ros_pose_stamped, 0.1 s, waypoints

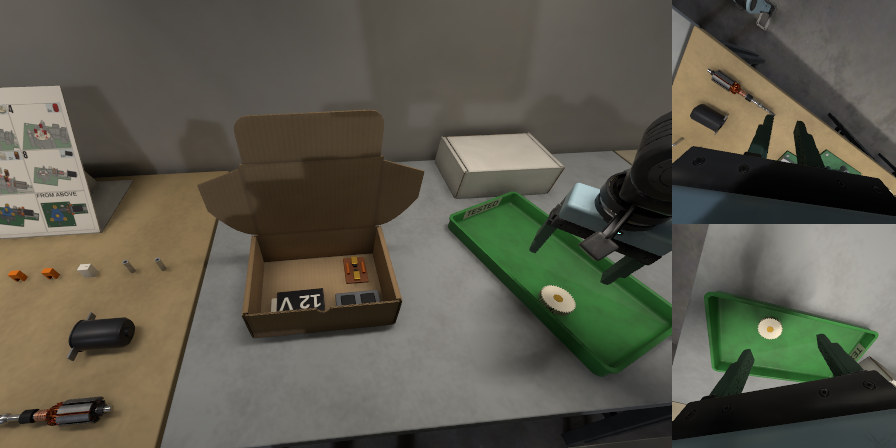R 424 -390 133, 13 -12 -98, 67 74 0, 88. L 251 473 170, 1 1 -100, -42 91 0, 30. Base. Head -5 46. Camera 177 -7 500, 69 -6 -72, -9 -100 0
right_pose: {position: {x: 0.4236, y: -0.3903, z: 0.1325}, orientation: {x: 0.356, y: 0.930, z: -0.031, w: 0.083}}
right_gripper: {position: 0.0879}
left_pose: {position: {x: 0.2514, y: 0.4727, z: 0.1702}, orientation: {x: -0.213, y: 0.977, z: 0.002, w: 0.006}}
left_gripper: {position: 0.0295}
base: {forward: 0.0000, left: 0.0000, turn_left: 0.000}
head: {pan: -0.088, tilt: 0.804}

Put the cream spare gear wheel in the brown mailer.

right_pose: {position: {x: 0.4155, y: -0.4248, z: 0.1025}, orientation: {x: 0.363, y: 0.927, z: -0.034, w: 0.083}}
left_pose: {position: {x: 0.2525, y: 0.4727, z: 0.1710}, orientation: {x: -0.213, y: 0.977, z: 0.003, w: 0.005}}
base: {forward: 0.0000, left: -0.0002, turn_left: 0.000}
head: {pan: -0.078, tilt: 0.804}
